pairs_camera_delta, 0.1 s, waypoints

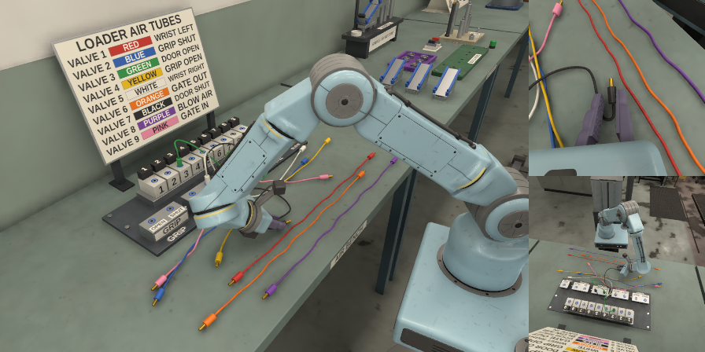R 34 111 900, 69 26 68, 52 47 -71, 18. Base. Camera 1472, -3 -82 -57

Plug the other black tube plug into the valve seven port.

position x=+0 y=+4 z=+2 rotation rx=+0.1 ry=-0.4 rz=-0.2 | base forward=+0 left=+0 turn_left=+0.0
